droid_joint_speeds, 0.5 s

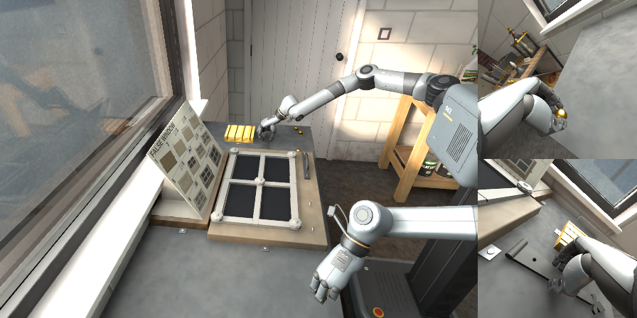R joints 72 62 -99 67 81 -24 34, 736 -395 -18, 3 1 -100, 100 0 3, 26, tips 16 24 124, 25 67 125, 6 66 125, -13 40 60. L joints 87 96 -114 116 49 -59 107, 552 458 56, 0 0 -100, -64 -77 0, 18, tips 17 -28 124, 25 -63 125, 6 -61 125, -14 -43 56. Torso joints 671. Base. Camera 704 862 718, 12 -81 -57, -99 -13 -1

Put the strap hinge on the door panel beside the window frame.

[0.22, 0.22, -0.09, 0.45, -0.29, -0.15, 0.41, 0.89, 0.000, 0.000, 0.000, 0.000, 0.000, 0.000, 0.000, 0.000, 0.000, 0.000, 0.003, -0.005, 0.00, 0.00, 0.00, 0.00, 0.00, 0.00, 0.00, 0.97, 0.000, 0.000, 0.000, 0.000, 0.000, 0.000, 0.000, 0.000, 0.000, 0.000, 0.000, 0.000, -0.001, 0.000, 0.000, 0.000]
